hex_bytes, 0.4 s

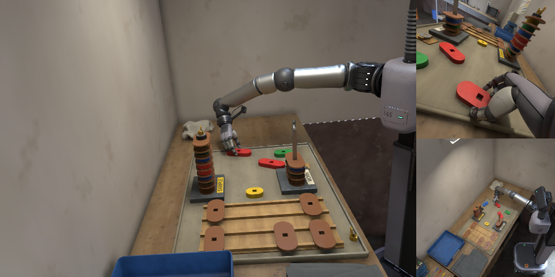R 51 595 1299, 39 91 -14, -33 0 -94, 29, tips 13 10 104, 13 66 105, 5 36 62, -8 34 55. Base. Camera 622, -4 38 92, 99 11 0

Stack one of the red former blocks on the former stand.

800800800800800800A467FF7E28037F684080180080081180080081A800800800
